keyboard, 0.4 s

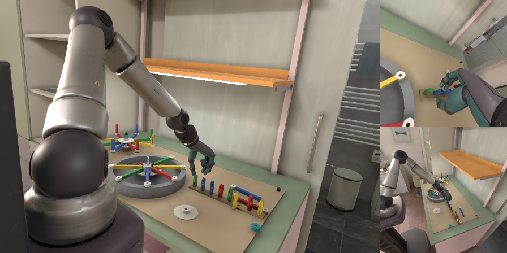R 66 390 830, -1 100 -1, 89 1 46, 28, tips 15 25 124, 24 68 125, 6 69 125, -10 40 66, -21 39 59. Base. Camera 483, 2 26 97, 100 -8 0

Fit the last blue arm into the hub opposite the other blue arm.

> d98 f15 w5 q10
